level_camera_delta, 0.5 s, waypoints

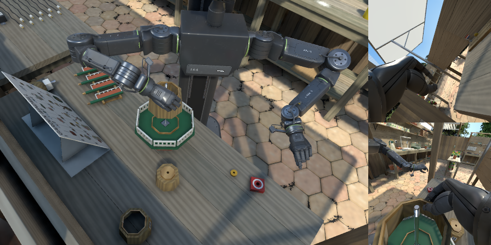R 21 673 596, 45 81 37, 76 -12 -64, 5, tips 12 30 105, 17 48 106, 3 48 106, -11 47 101, -24 43 92. L 495 803 421, 24 66 -71, 22 68 70, 8, tips 12 -25 104, 13 -54 106, 5 -37 62, -8 -34 56, -18 -33 50. Base. Camera 972, 6 80 59, 100 -8 0

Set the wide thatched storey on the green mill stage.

R500590501500500501495t503538477i499477488m501492496r501495498l500501500 L500500500500500500499t500500500i500500499m500501499r500500499l500500500
